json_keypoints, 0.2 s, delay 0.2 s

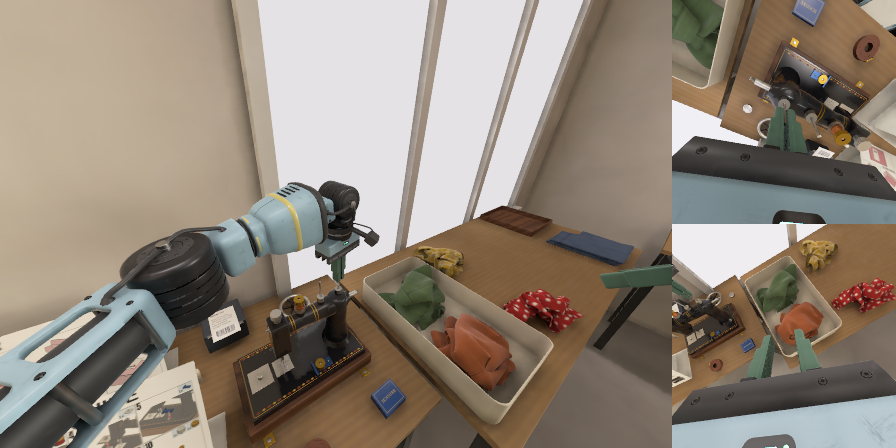R 376 -409 1249, 66 17 -73, 24 -97 -1, 30. L 574 3 1085, 0 -1 -100, -75 66 0, 4. Base. Camera 117 2 1464, 89 2 -45, 2 -100 0
{"right": {"points": [296.8, -429.7, 1336.9, 369.9, -384.9, 1249.3, 381.9, -433.0, 1248.8]}, "left": {"points": [574.6, 4.3, 1205.1, 565.4, 11.2, 1085.1, 583.1, -4.4, 1085.2]}, "base": [0.0, 0.0, 0.000]}

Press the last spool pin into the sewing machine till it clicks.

{"right": {"points": [296.6, -429.8, 1336.8, 369.7, -385.0, 1249.2, 381.7, -433.1, 1248.7]}, "left": {"points": [573.7, 4.6, 1196.4, 565.7, 10.2, 1076.4, 580.9, -3.2, 1076.4]}, "base": [0.0, -0.1, 0.000]}
